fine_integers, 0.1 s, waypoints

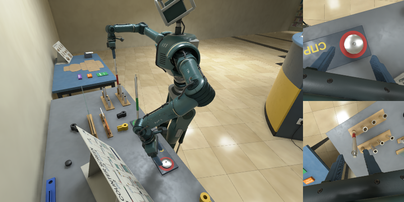R 475 -334 370, -2 0 -100, -8 100 1, 45. L 206 485 76, -44 7 -90, 17 99 0, 82. Base. Camera 308 999 721, -10 -85 -52, -99 11 0
47485,-33365,36962,1249,-31183,-82,4457,20607,48549,7605,-2236,-26756,-493,8207,0,0,0

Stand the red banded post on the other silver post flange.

47486,-33186,31958,1182,-31203,-61,4457,20566,48546,7568,-2257,-26723,-415,8207,-3,24,-2
